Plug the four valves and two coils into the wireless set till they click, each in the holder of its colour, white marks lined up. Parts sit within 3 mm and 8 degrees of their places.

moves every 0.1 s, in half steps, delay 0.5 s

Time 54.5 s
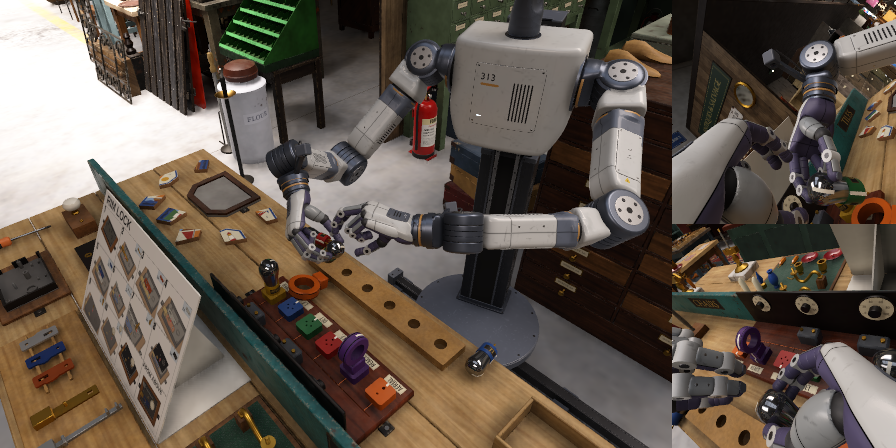C538 R488661437575556465446521419031t515524624i524570625m506569625r490543556l478542550e495672539 L497651431427568511560571464049t515485624i524422626m507421625r490460566l478461559e623648436

L491514505
L484526511502500498500
L479534517
L477532516
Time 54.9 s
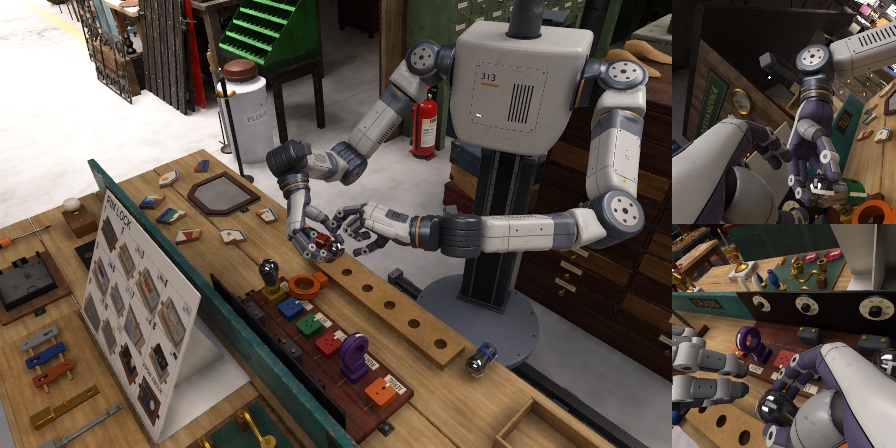C538 R488661437575556465446521419031t515524624i524570625m506569625r490543556l478542550e495672539 L498651431427567511560571464049t515485624i524422626m507421625r490460566l478461559e623648436

L479530515500498500500
L484526511
L491516506
L498506502
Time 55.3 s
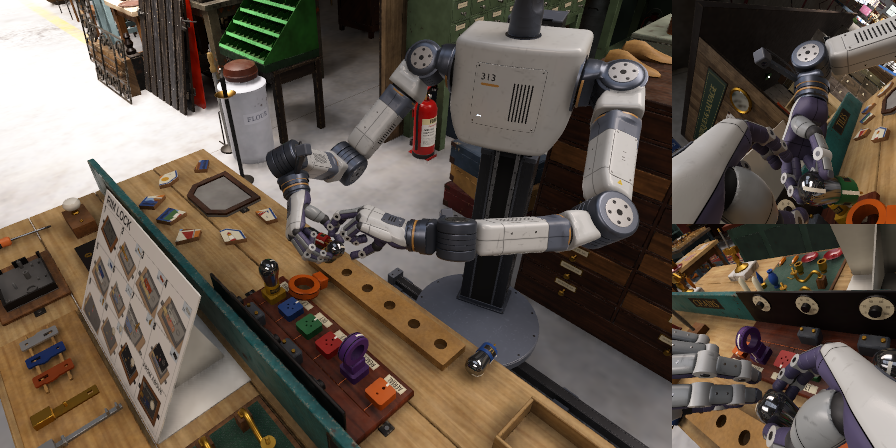C538 R488661437575556465446521419031t515524624i524570625m506569625r490543556l478542550e495672539 L495655433427568512561571465049t515485624i524422626m507421625r490460566l478461559e621650438

hold
hold
hold
Lt500494500i500505500m500505500
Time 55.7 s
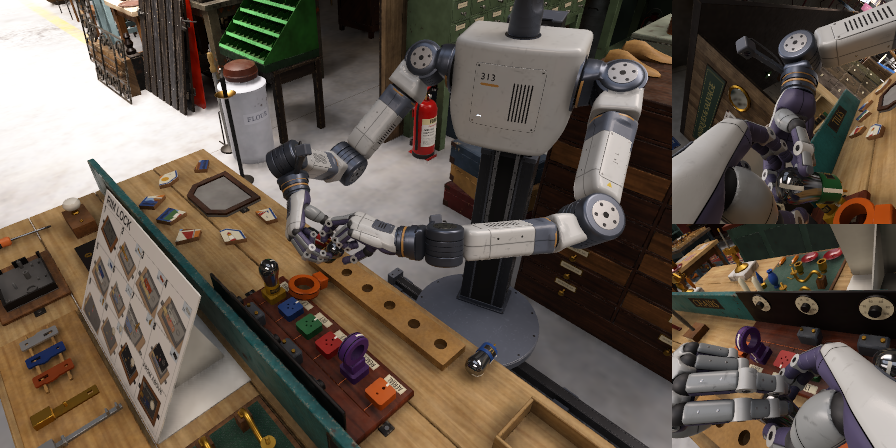C538 R488661437575556465446521419031t515524624i524570625m506569625r490543556l478542550e495672539 L491660435427568511561571465049t515485624i524422626m507421625r490460566l478461559e618652441

L498502502
Li500506500m500505500
Lt500496500i500506500m500505500
Lt500496500i500506500m500505500
Lt500496500i500506500m500505500
Lt500499500i500502500m500501500
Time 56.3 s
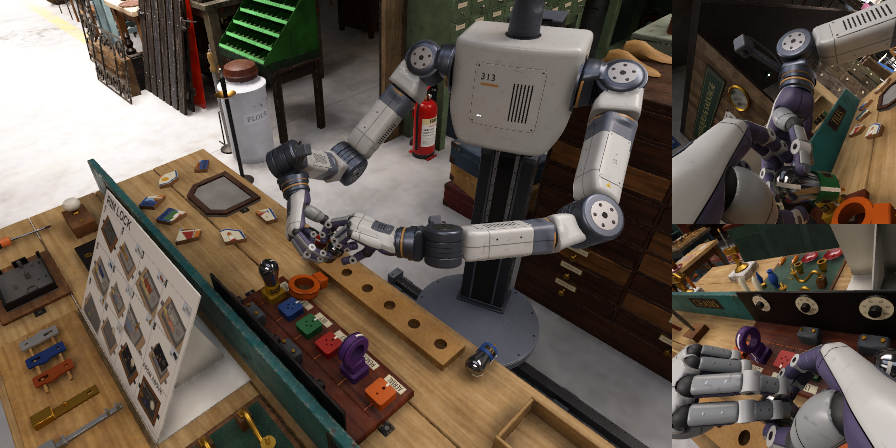C538 R488661437575556465446521419031t515524624i524570625m506569625r490543556l478542550e495672539 L491660436427568511561571465039t515480624i524426626m507426625r490460566l478461559e618653441

Lt501493499i499504499m500503499
Lt501487497i499506498m499505498r500500497l501500497
Lt501485497i499508498m499506498
Lr500500497
Lt501485497i499509498m500508498r500500497l501500498
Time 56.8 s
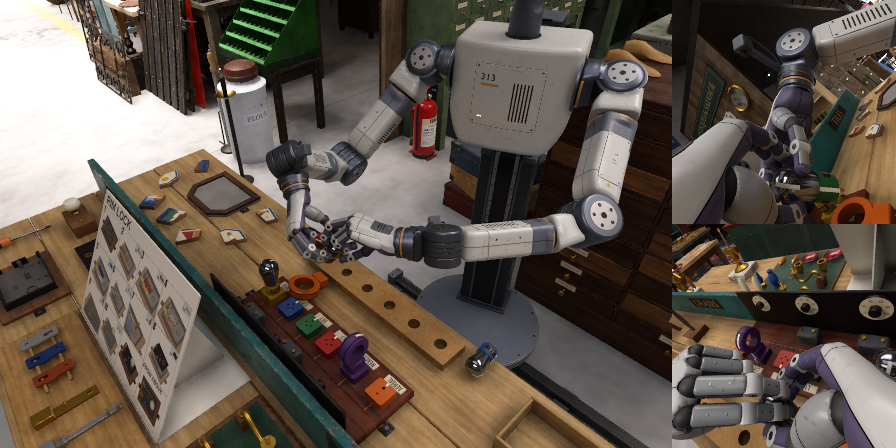C538 R488661437575556465446521419031t515524624i524570625m506569625r490543556l478542550e495672539 L491660436427568511561571465034t515479625i524431626m507430626r490460566l478461559e618653441

Ll501499498
Lm500507498r500500497l500500498
Lr500500497l500500498
Rt501508498i499496499m500497499
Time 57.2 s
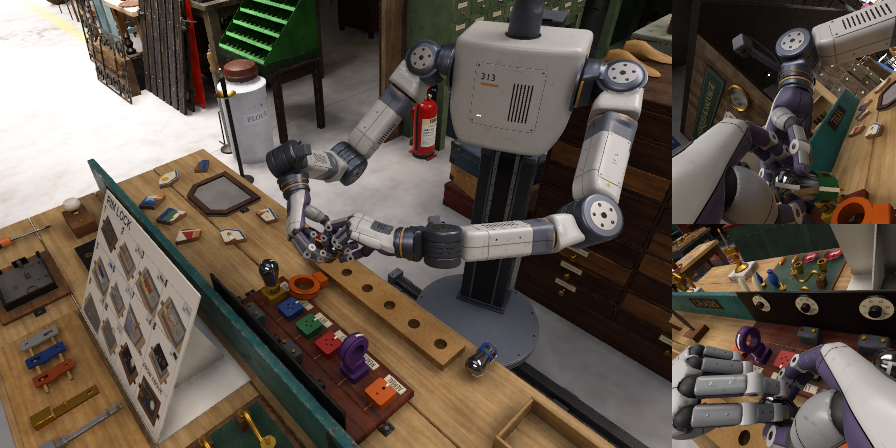C538 R488661437575556465446521419031t515524624i524570625m506569625r490543556l478542550e495672539 L491660436427568511561571465031t515477624i524431626m506431625r490460562l479461556e618653441

Rt499500500i500499500m500499500 Lr499499498l500499498
R498500500t500498500i500502500m500502500
R498500502t500496500i500504500m500504500
R498498502t501492500i500509500m500510500r500499502l500499501 Lr500499499l500499499
R498498502i500506500m500508500r500497503l501498505
R489494506499498504500t500496500r500499505l500499504
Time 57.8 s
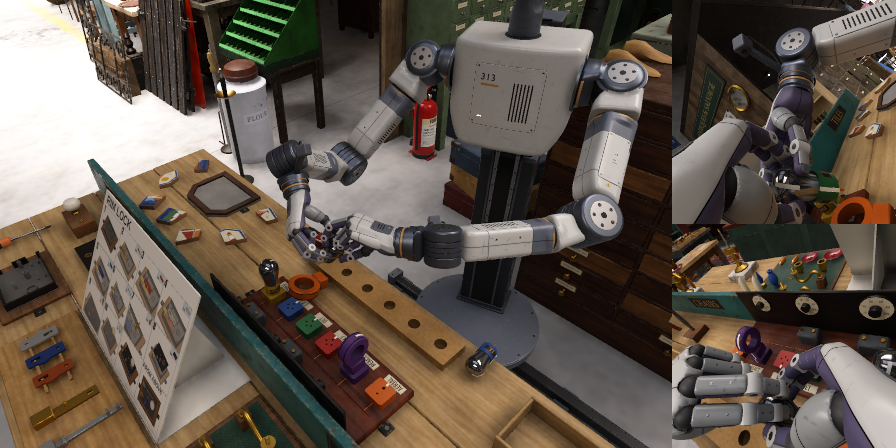C538 R488661437575556464446521419032t515523624i524570625m506569625r490543556l478542550e495672539 L491660436427568511561571465031t515477625i524431626m506431625r490460558l479460553e618653441

R475486516498494514500m500501500r500499503l501498504 Lr500498499
R466470522495488530500t500501500r500500502l501499504
R469454527493482550500r500500502l501499504
R477438528491478563500r500500502 L499498496495496495500
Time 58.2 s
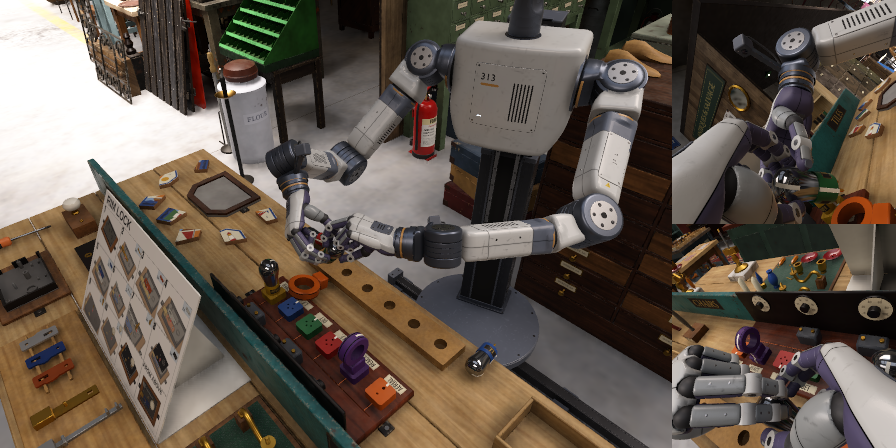C538 R488661438575556465446521419049t515515625i524578625m506578625r490541558l478540553e495671539 L491660436427568511561571465031t515477625i524431626m506431625r490459557l478458551e618653441

R483426529488476569500r500500502 L498494489488488486500e510452469
R487420530488474569500r500500502l500500501 L488492474480480476500e499416459
R490418531490474569500r500500502 L472498454475474471500e478390466
R493422529490474567500r500500502 L454506439471472468500
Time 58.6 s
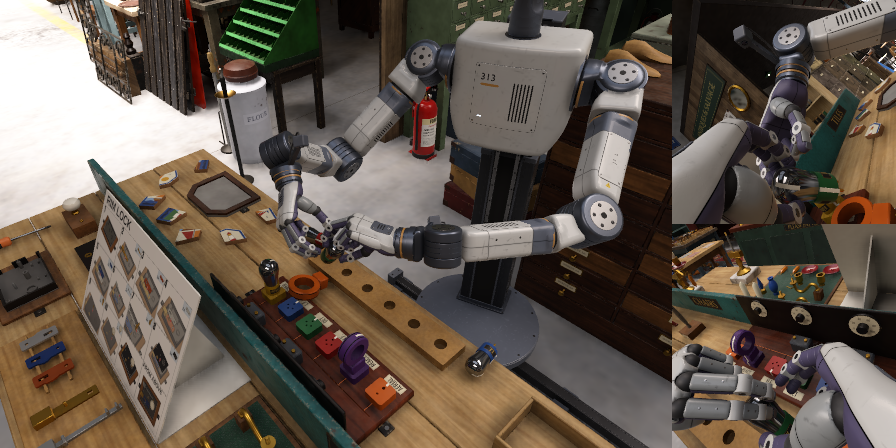C538 R482656441565569468449508414048t515515625i524578625m506579625r490541562l479539558e490667541 L491661436427568511561571465031t515477625i524431626m506431625r490457556l478458551e618653441

R495432528488474567500 L442514429469470466500
R499448526488474567500 L440520428467470466500
R502468521488476567500 L446526440467470466500
R505486515489478561500r500499501 L461528459473472471500
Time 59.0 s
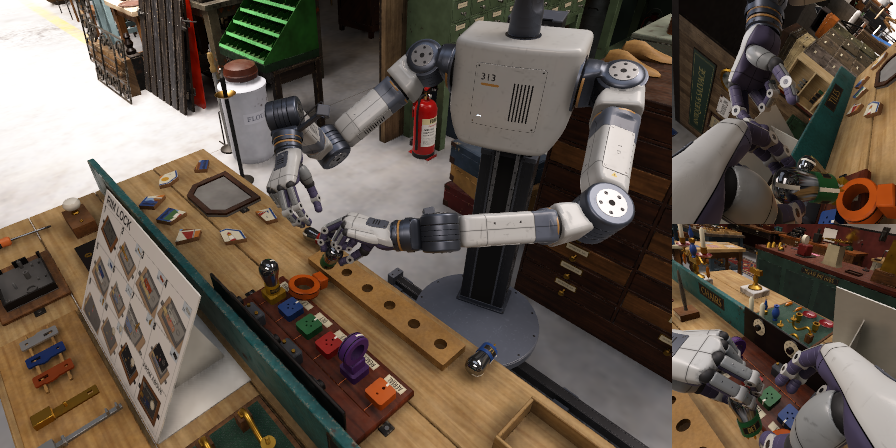C538 R478641448531590470468480407048t515515625i524578625m506579625r490541564l479539559e482658544 L489660430437578494574557465031t515477625i524431626m506431625r490457556l478458551e616638435

R506504509491482551500 L477528480479480478500
R505512505494488533500 L491524492488488488500
R502508500 L498516498
hold
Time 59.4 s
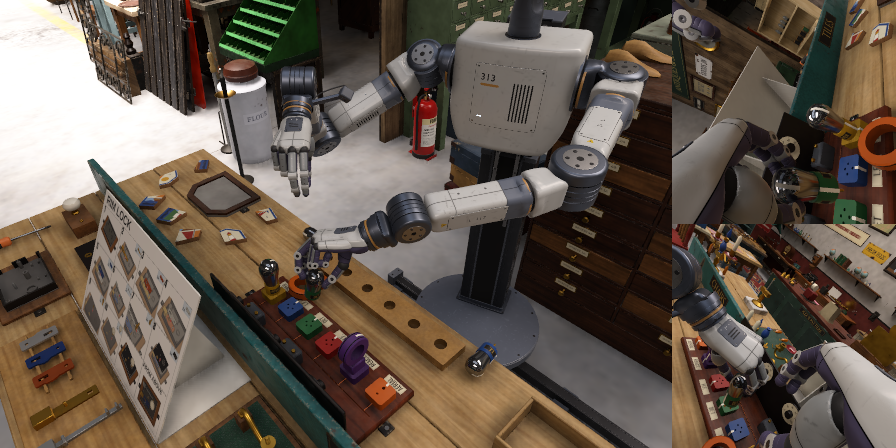C538 R476630453491593465499464407048t515515625i524578625m506579625r490541565l479539560e477652549 L478665415461586466591531473031t515477625i524431626m506431625r490457556l478458551e598622442

L500502500
hold
R500500502500500500500
hold
